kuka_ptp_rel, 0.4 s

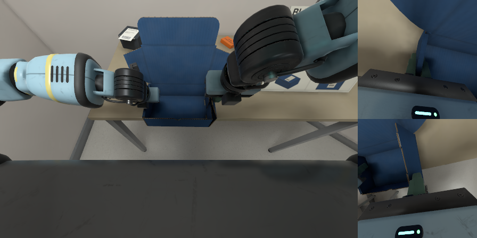R joints 149 34 -109 131 -94 75 96, 431 -120 145, 33 -1 -94, -1 -100 1, 0. L joints 119 36 -103 120 -127 77 90, 513 122 29, 46 -2 -89, -3 -100 1, 9. Torso joints 342. Base. Head 0 62. Camera 198 0 444, 47 0 -88, 0 -100 0

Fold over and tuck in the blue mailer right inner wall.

R: PTP_REL {A1 -4.06, A2 -5.88, A3 -1.51, A4 -5.87, A5 -6.98, A6 -1.37, A7 2.25}
R: GRIP(0.2)
L: PTP_REL {A1 -0.02, A2 0.04, A3 -0.02, A4 -0.03, A5 -0.02, A6 -0.07, A7 -0.02}
L: GRIP(0.0)
